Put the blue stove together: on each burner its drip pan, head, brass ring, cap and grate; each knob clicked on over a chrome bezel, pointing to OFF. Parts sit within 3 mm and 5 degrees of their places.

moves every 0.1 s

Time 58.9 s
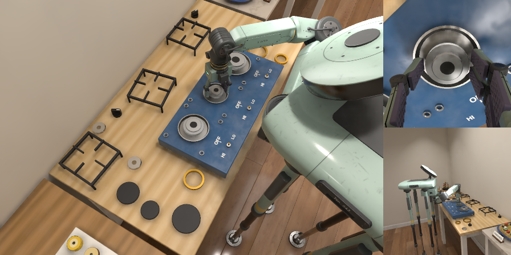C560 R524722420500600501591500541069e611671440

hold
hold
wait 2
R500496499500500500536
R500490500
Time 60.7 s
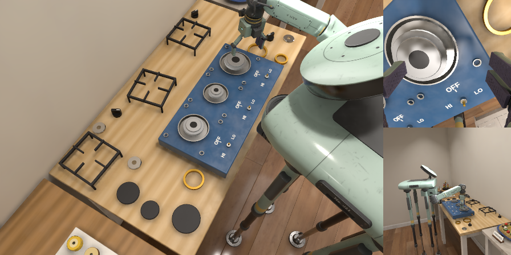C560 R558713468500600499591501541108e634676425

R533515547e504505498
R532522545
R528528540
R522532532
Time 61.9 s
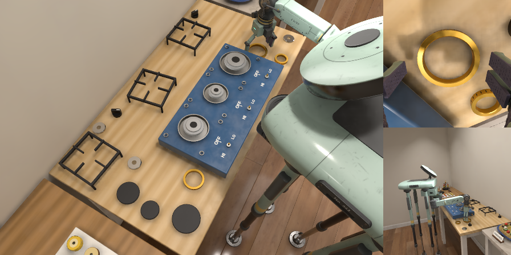C560 R576737493500600500591500541108e637688427

R501505500
R501510501
R501511501
R500509500
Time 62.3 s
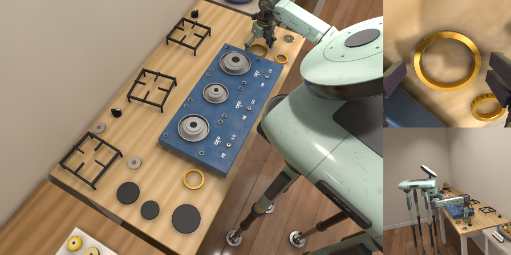C560 R576740493500600500591500541108e637689427

hold
R500502500
hold
hold
R500500500500500500477
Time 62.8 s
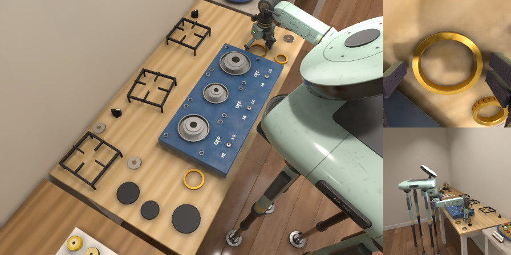C560 R576742493500600500591500541108e637690427

hold
hold
hold
hold
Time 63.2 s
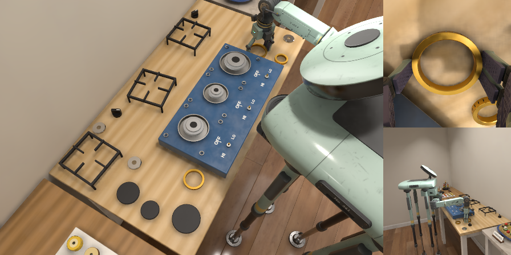C560 R576742493500600500591500541090e637690427

hold
hold
hold
R500499500
R500494500
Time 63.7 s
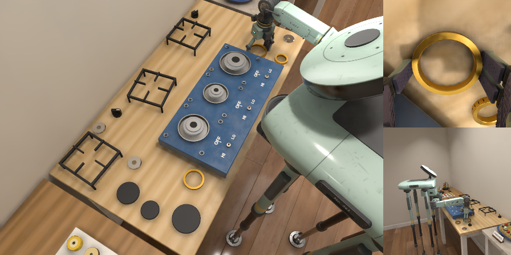C560 R576741493500600500591500541090e637690427

R500486499
R498471497
R494458493
R486454485
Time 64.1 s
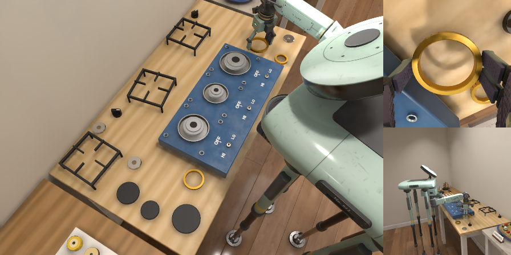C560 R574727491500600500591500541090e636684427

R477455476
R469467466
R463477459
R461488457
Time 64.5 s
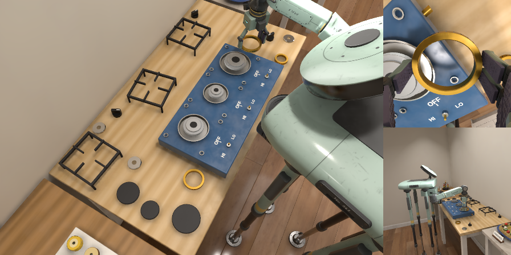C560 R560714475500600501591499541090e633674425

R462496458
R467501464
R474504471
R484506482
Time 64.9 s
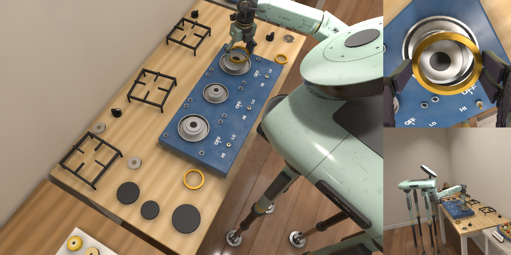C560 R547715461500600501591499541090e630670427

R493506492
R497504498
hold
hold
hold
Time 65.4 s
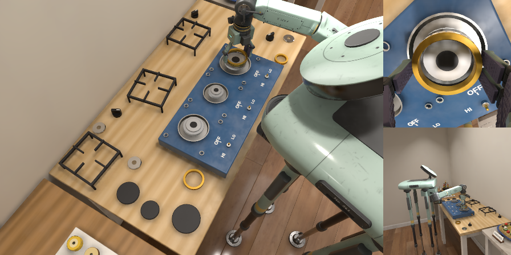C560 R546716460500600500591500541090e629671427

R500501500
R500503500
R500504500
R500505500
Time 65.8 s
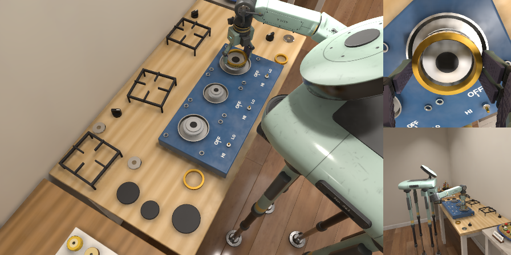C560 R546718460500600500591500541090e629671428

R500505500
R500505500
R500504500
hold
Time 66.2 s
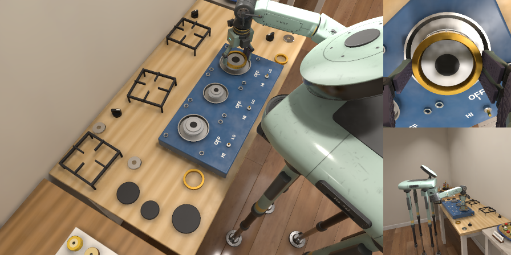C560 R546720460500600500591500541090e630672428

hold
R500501501500500500514
hold
hold
hold
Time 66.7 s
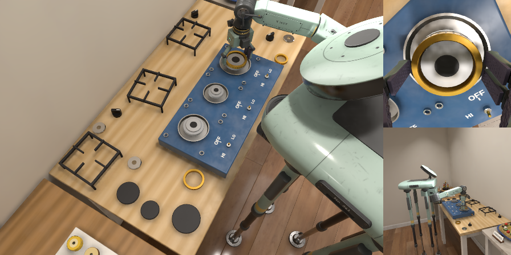C560 R546720460500600500591500541102e630672428

hold
hold
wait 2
R500495500
R502489500
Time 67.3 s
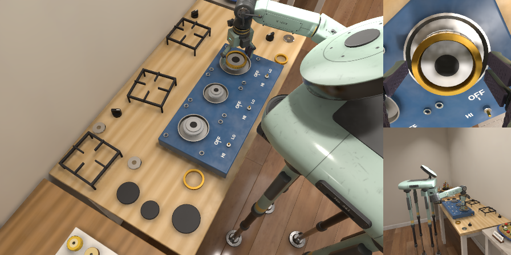C560 R546719460500600500591500541104e629672428

R512486504
R524487508
R538491514
R549497519
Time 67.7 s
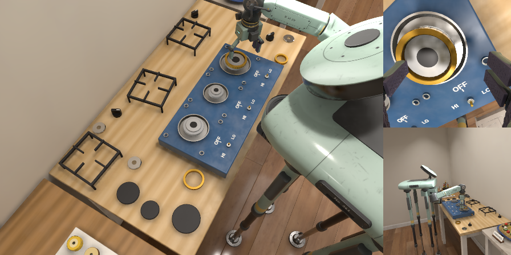C560 R556714463500600500591500541104e634672423

R555502521
R555507521e522508476
R553515519e519504475
R551523519e517509479
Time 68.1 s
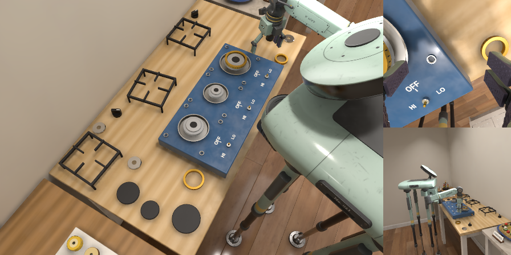C560 R580717472499600500591501541104e644676413

R547527518
R542528516
R534526512
R525523509
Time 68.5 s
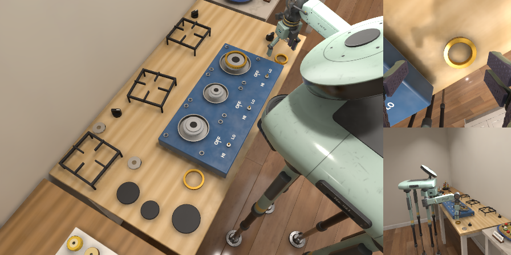C560 R598729479499600500591501541104e650684407

R514517506
R506510503
R501504501
hold
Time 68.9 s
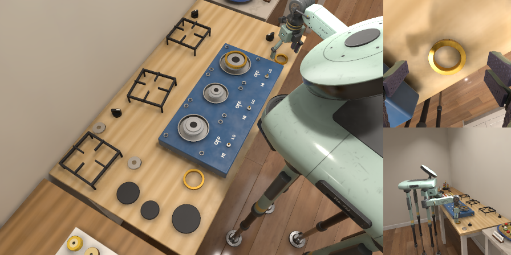C560 R602734481500600500591500541104e651687406

hold
hold
R500504499500500500472
R500508499
R500511499
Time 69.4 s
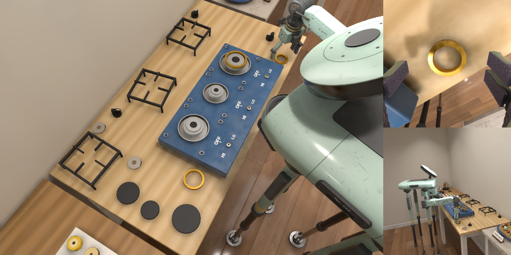C560 R602736481500600500591500541104e651687406

R500512500
R500510500
R499507500
hold
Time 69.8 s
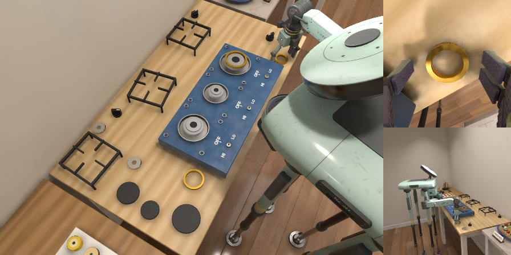C560 R602740481500600500591500541088e652689406

R500501500
hold
hold
R500500500500500500477
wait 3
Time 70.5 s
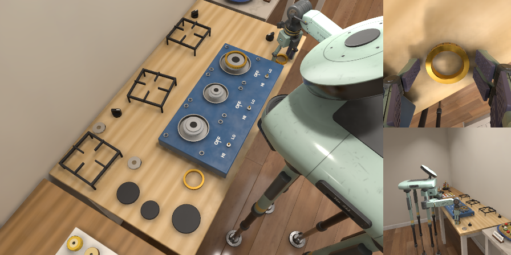C560 R602740481500600500591500541076e652690406

hold
hold
hold
hold
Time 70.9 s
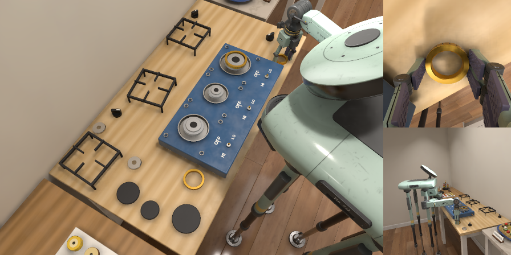C560 R602740481500600500591500541059e652690406

hold
hold
R500499500500500500494
R500495500
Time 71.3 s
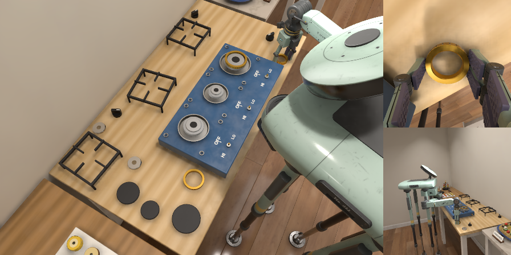C560 R602740481500600500591500541058e652690406

R498488499
R493476495
R487466490
R479461483
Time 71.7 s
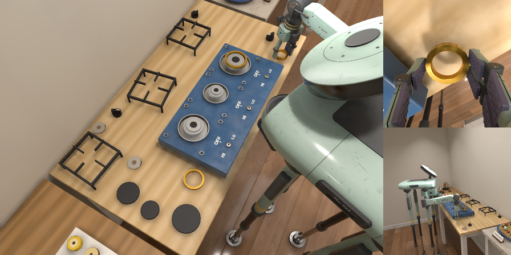C560 R598729477500600500591500541058e651685406

R470461477
R462468471
R458477467
R455482465
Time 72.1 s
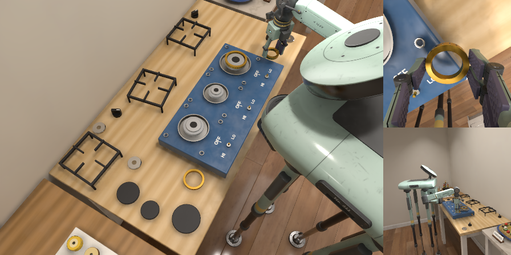C560 R581716464501600501591499541058e648675406

R454484465
R453487464
R452492464e485497522
R451496463e482499527
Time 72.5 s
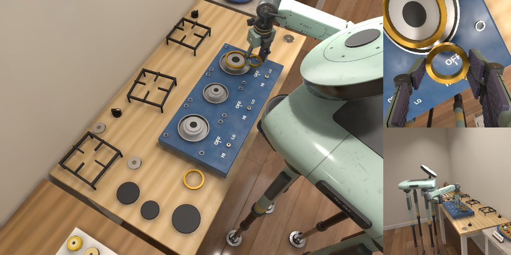C560 R560711448501600501591499541058e642669411

R452500463e478499530
R451501462e472498533
R451503463e466503539
R453504465e463497534
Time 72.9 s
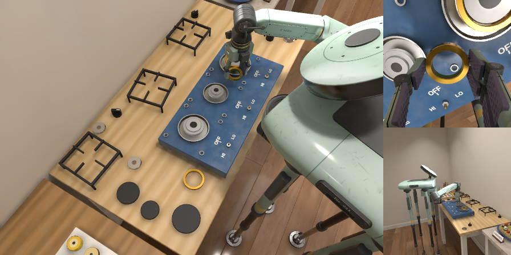C560 R539711432501600501591499541058e630668425

R456504467e462489525
R463505472e463497525
R473506479e471504522
R483507487e482503513
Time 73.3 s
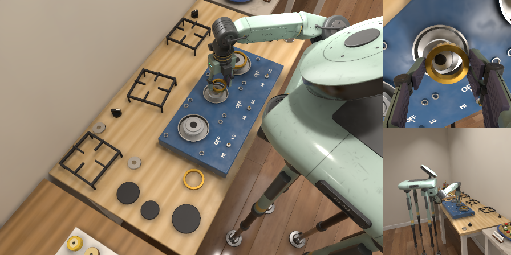C560 R525714421501600500591499541058e614665436

R492506494
hold
hold
hold
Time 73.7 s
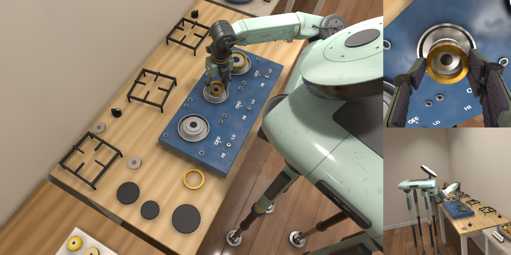C560 R524715420500600500591500541058e612666437

R499501500
R499503501
R499504501
R499505500
